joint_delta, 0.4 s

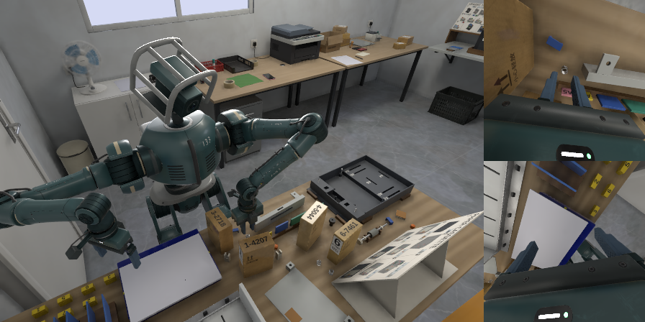R joints 117 83 -99 134 -75 101 -78, 296 -313 987, 0 0 -100, -76 -65 0, 110. L joints 113 30 -129 133 87 -58 97, 299 120 839, 0 0 -100, 0 100 0, 28. Torso joints 338. Base. Camera 865 -221 1673, -69 39 -61, 51 86 -2

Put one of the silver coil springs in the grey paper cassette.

R500500500500501500501500 L404510514478412477522500 B500500500
